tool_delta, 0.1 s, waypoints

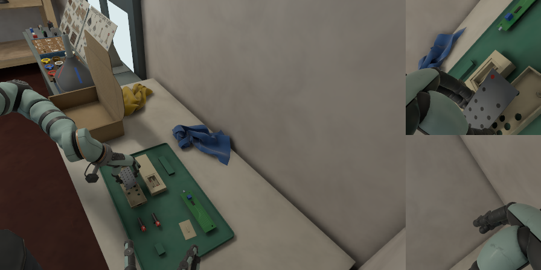R -35 388 183, 6 15 99, 100 1 -6, 81, tips 13 -10 103, 18 89 104, 3 90 105. L -189 631 518, 2 100 1, -84 2 -54, 27, tips 13 -17 104, 18 -56 105, 4 -59 105. Base. Camera 678, 5 64 76, 100 -7 0

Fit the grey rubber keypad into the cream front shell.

R500500500500500500500 L500499500500501500499t500499500i500502500m500501500 B501500500
